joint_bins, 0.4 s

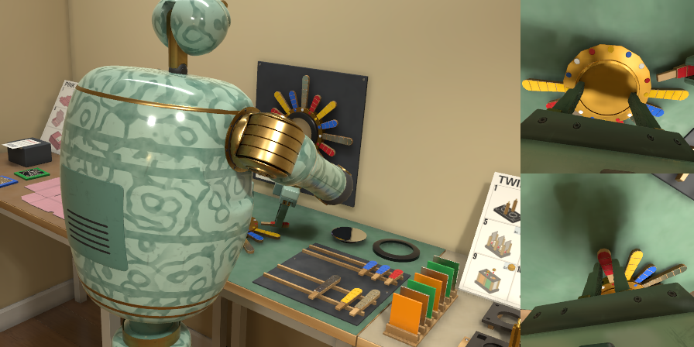R joints 68 2 -68 59 100 -104 -40, 518 30 30, -14 22 -97, -83 -56 0, 19. L joints 101 29 -123 105 102 -69 99, 443 142 28, 0 1 -100, 4 -100 -1, 80. Torso joints 301. Base. Camera -728 -812 667, 76 56 -31, 60 -80 5

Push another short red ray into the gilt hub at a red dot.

124 127 128 125 123 134 122 1 128 128 128 128 128 128 128 203 128 128 128 128
